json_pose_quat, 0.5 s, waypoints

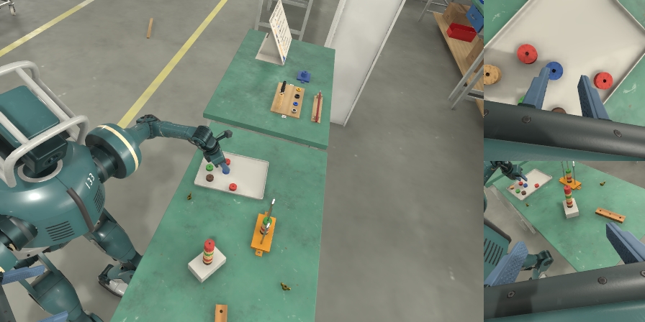R 303 -199 354, 29 82 -50, 95 -31 4, 110. L 283 549 69, 33 38 -86, 76 -65 1, 41. Base. Camera 683 -264 1045, -26 64 -72, 86 50 14
{"right": {"position": [0.303, -0.199, 0.354], "rotation": [0.280, -0.697, -0.515, -0.413], "gripper": 0.110}, "left": {"position": [0.283, 0.549, 0.069], "rotation": [0.106, -0.876, -0.405, -0.239], "gripper": 0.041}, "base": [0.000, 0.000, 0.000]}

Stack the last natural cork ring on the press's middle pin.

{"left": {"position": [0.186, 0.621, 0.055], "rotation": [0.137, -0.821, -0.509, -0.219]}}
